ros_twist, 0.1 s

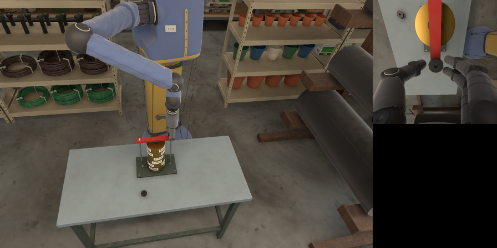R 708 -236 304, -1 0 -100, -96 28 0, 41, tips 0 -32 177, 15 31 178, -15 31 178. Base. Camera 1536 -563 1345, -61 31 -73, 37 93 8

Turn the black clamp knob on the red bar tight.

twist: {linear: {x: -0.001, y: 0.006, z: -0.001}, angular: {x: -0.01, y: 0.01, z: 1.85}}
gripper: {position: 0.040}
thumb: {thumb_x: 0.000, thumb_y: 0.000, thumb_z: 0.000}
index: {index_x: 0.000, index_y: 0.000, index_z: 0.000}
middle: {middle_x: 0.000, middle_y: 0.000, middle_z: 0.000}
cmd_vel: {linear: {x: 0.000, y: 0.000}, angular: {z: 0.00}}
